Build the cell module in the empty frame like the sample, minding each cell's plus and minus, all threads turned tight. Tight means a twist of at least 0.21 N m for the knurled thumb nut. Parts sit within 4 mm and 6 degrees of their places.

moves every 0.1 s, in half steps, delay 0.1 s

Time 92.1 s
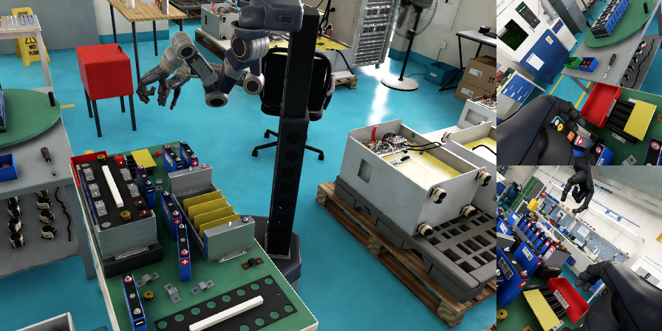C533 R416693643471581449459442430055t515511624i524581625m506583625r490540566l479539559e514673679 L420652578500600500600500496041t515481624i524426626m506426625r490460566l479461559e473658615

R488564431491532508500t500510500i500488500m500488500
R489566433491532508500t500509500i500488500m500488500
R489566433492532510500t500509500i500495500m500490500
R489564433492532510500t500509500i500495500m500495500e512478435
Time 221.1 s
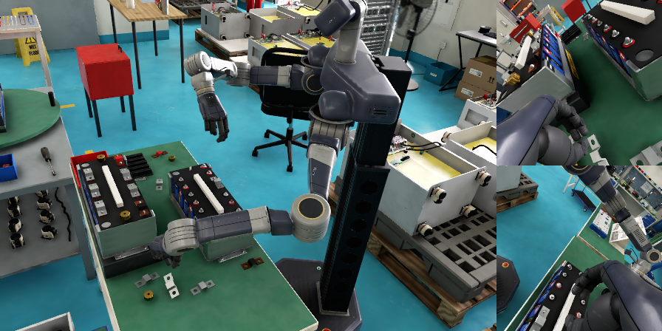C533 R479662537502600502550501414029t516525624i524569625m506569625r490540566l478539560e494640621 L455715447500600500555500417000t516459622i523444623m506443623r490457556l478458551e543654429

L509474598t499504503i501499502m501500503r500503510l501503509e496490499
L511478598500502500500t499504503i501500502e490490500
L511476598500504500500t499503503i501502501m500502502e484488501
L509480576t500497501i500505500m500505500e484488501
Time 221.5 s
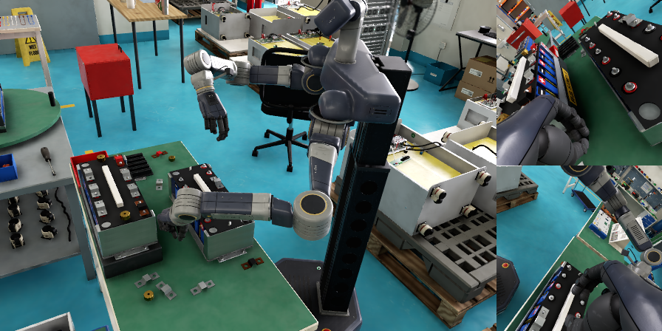C533 R479661537502600502550500414029t516525624i524569625m506569625r490540566l478539560e494640620 L457708471500600500553500415003t515461624i524444626m507443626r490460565l479461559e542651428

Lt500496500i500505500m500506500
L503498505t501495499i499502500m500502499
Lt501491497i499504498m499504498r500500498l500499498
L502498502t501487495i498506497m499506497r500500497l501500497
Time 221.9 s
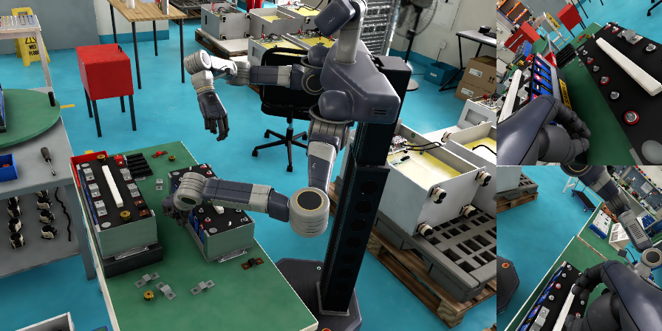C533 R479661537502600502550500414029t516525624i524569625m506569625r490540566l478539560e494640620 L458707478500600500553500415000t515458625i523448626m506447625r490460566l479461560e541650428

L502498502t501492498i499504499m500504499r500500498l501500498
L497506486498496500500t501498499i500501500m500499499
L493516463498492500500t500509500i501491500m500491500r500500501l500500501
L488526439500488500500t500517500i501485500m500484500r500500502l500500502
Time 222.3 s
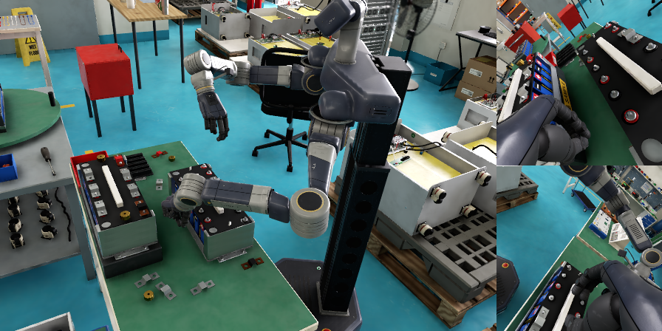C533 R479661538502600502550500414029t516525624i524569625m506569625r490540566l478539560e494640620 L457708475500600500554499416000t515457624i524448626m506447625r490460564l479461557e542651428

L485534422500484500500t500518501i500488500m500485501r500500502e507516503
L481538414500480500500i500490500e503514504
L481538412498480502500e501520506
L481542416498482502500t500502500e491522508
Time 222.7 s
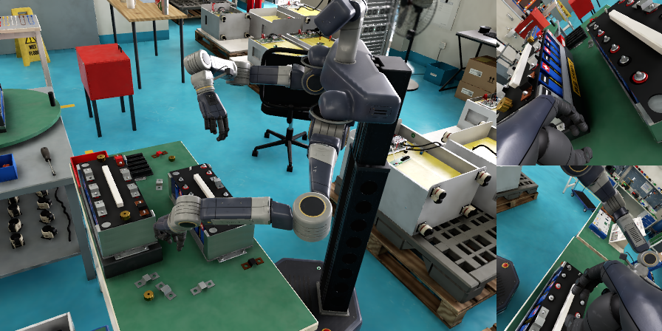C533 R479661537502600502550500414029t516525624i524569625m506569625r490540566l478539560e494640620 L453716458501600500565500424027t515474625i524434625m506432626r490460566l479461559e543655429

L482544420498482500500e484520511
L488544441498486500500i500499500e482520512
L493540467
L498526488500498500500
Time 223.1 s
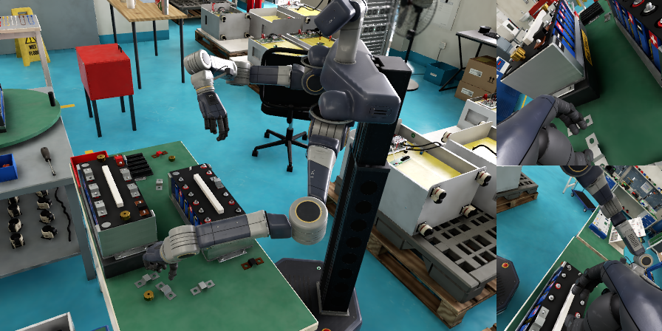C533 R479661537502600502550500414029t516525624i524569625m506569625r490540566l478539560e494640621 L449726442500600500573500432029t515475625i524431625m506431626r490460566l479461559e541660432

L502506498500498500500
L502498502
hold
hold
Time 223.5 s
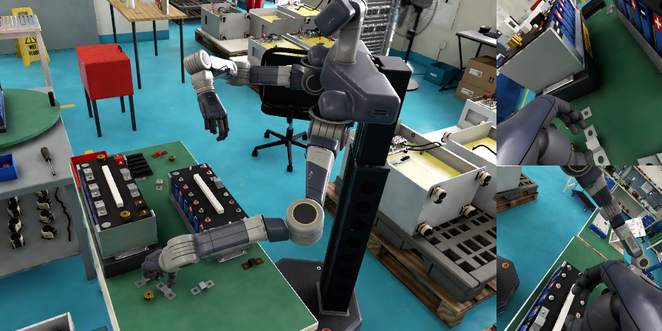C533 R480661537502600502550500414029t516525624i524569625m506569625r490540566l478539560e494640621 L449728441500600500574500432030t515475625i524431625m506431626r490460566l479461559e540661432

hold
L502518502
L502536502
L500538502
L500530502
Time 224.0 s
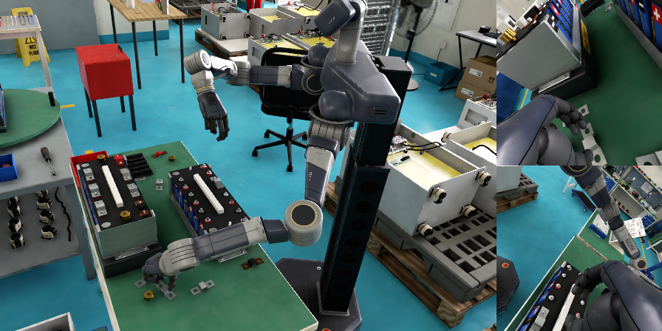C533 R479661537502600502550500414029t516525624i524569625m506569625r490540566l478539560e494640620 L449734441500600500574500432030t515475625i524431625m506431626r490460566l479461559e539664434

L502516502
L502502502498500502500
hold
hold
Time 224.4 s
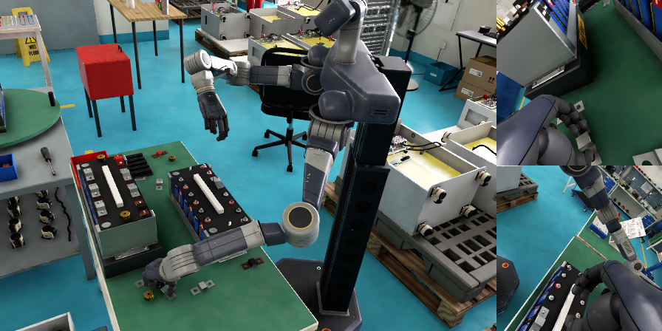C533 R479661537502600502550500414029t516525624i524569625m506569625r490540566l478539560e494640621 L449737441500600500574500432029t515475625i524431625m506431625r490460566l479461559e539665435

hold
hold
Lt500493500i500505500m500505500
hold
Li500505500m500505500
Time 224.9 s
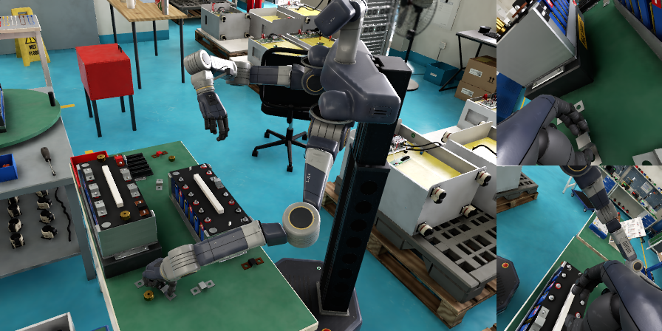C533 R479661537502600502550500414029t516525624i524569625m506569625r490540566l478539560e494640620 L449737441500600500574500432022t515471625i524434625m506435625r490460566l479461559e539665435

Lt500499500i500505500m500505500
Li500505500m500505500
Li500505500m500501500
Li500506500
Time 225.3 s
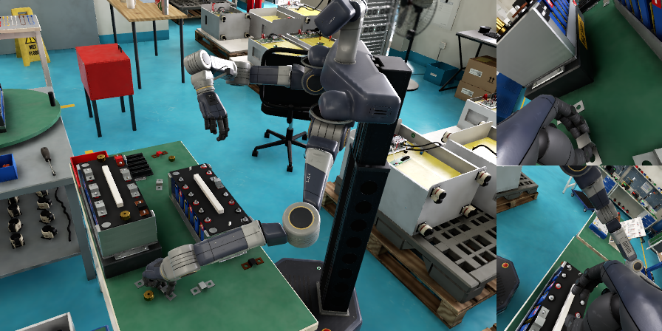C533 R479661537502600502550500414029t516525624i524569625m506569625r490540566l478539560e494640620 L449737441500600500574500432018t515471625i524439626m506439626r490460566l479461559e539665435

Lt500494498i499501499m500502499
Lt501489497i499502498m500505498r500500499l500500499
Lt501485496i499504498m500507498r500500497l500500497
L503488504t501490498i499504499m500504499l501500497
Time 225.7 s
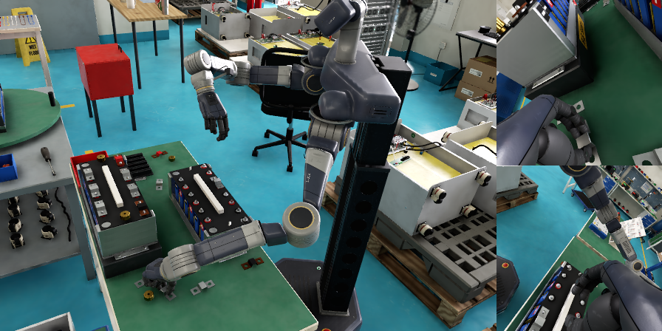C533 R479661537502600502550500414029t516525624i524569625m506569625r490540566l478539560e494640620 L449737441500600499574500432015t515469624i524439625m506439625r490460565l479461558e539665435

L503468504t501492498r500500497e500480490
L502452502500500500500t501491498i499505499m500505498r500500497l501499498
L502446502t501490497m500506497l500500498
L502456502t501488497i499506498m500507497r500500497l500500498
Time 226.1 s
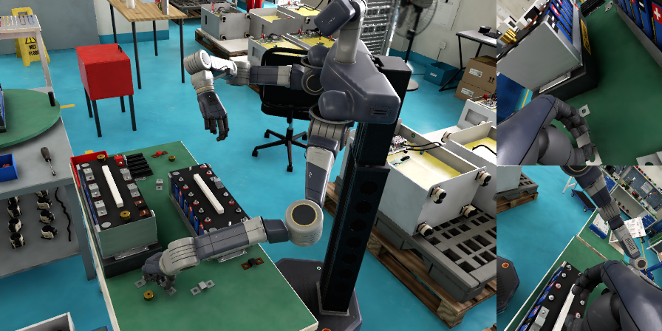C533 R479661537502600502550500414029t516525624i524569625m506569625r490540566l478539560e494640621 L449728441500600499574500432015t515469625i524440626m507439626r490460561l479461555e541661432

L502478502t501487496r500500497l500500498
hold
hold
Li499506498r500499498l500499498
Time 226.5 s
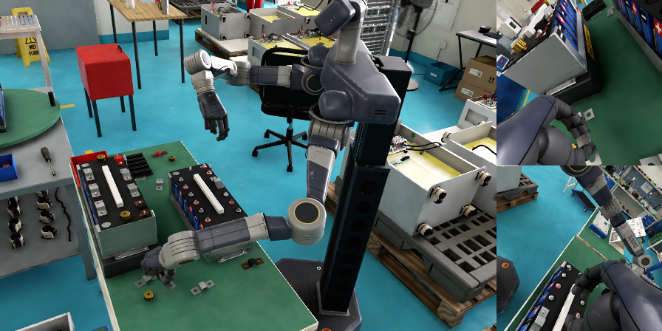C533 R479661537502600502550500414029t516525624i524569625m506569625r490540566l478539560e494640621 L449726441500600500574500432014t515469624i524440625m507440625r490460558l479461553e541660431

hold
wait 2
L502498500t501488497r499499499l500499499
hold
hold
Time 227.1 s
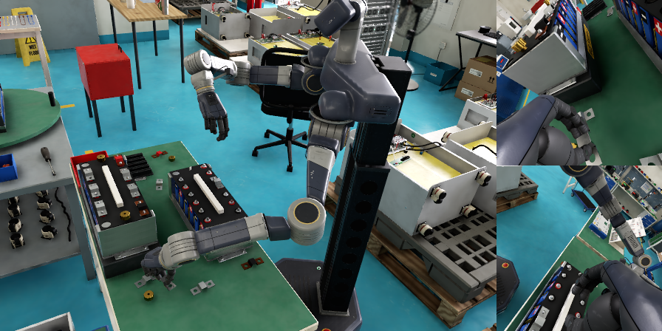C533 R479661537502600502550500414029t516525624i524569625m506569625r490540566l478539560e494640621 L449726441500600500574500432014t515469625i524440625m507440625r490458556l478459551e541660431

Lr500498499l500499500
L502492502
L503472504
L503448505e502472489
L506426519500502500500e505460485
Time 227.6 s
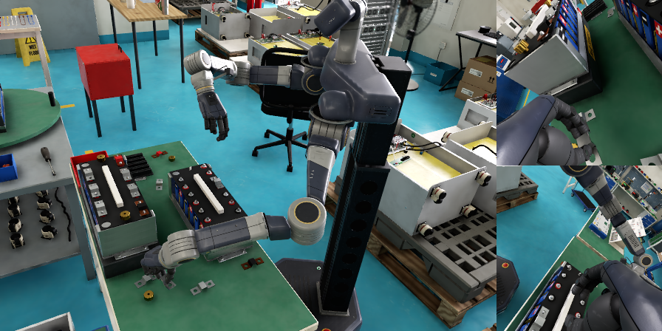C533 R479661537502600502550500414029t516525624i524569625m506569625r490540566l478539560e494640621 L449722441500600500574500432014t515469625i524440625m507440625r490457556l478458551e542656430

L508414539500506500500e505454485
L513428565500508500500
L517448586502510500500
L517468598502512500500e496488499
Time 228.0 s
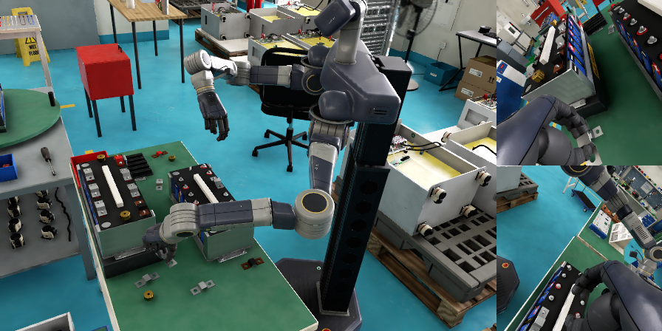C533 R480661537502600502550500414029t516525624i524569625m506569625r490540566l478539560e494640621 L451706451500600500570500429014t515469625i524440625m507440625r490457556l478458551e544649427

L518482602500512500500e488486500
L519488604500512500500e484486501
L519488604502514500500
L519488604502514498500
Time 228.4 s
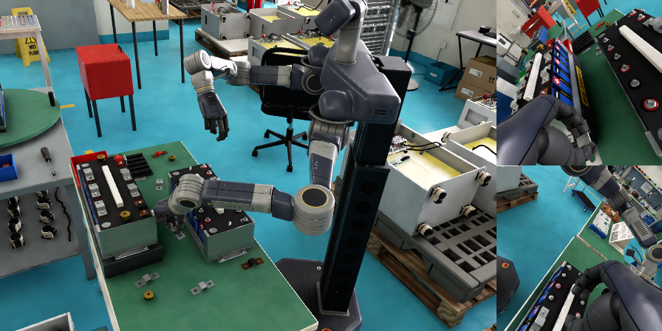C533 R479661537502600502550500414029t516525624i524569625m506569625r490540566l478539560e494640620 L454702474500600500563500423014t515469625i524440625m507440625r490457556l478458551e541646428

L518486602502512500500e462490512
L518488602502512500500e460484512
L518490602500512500500
L520494600500512500500
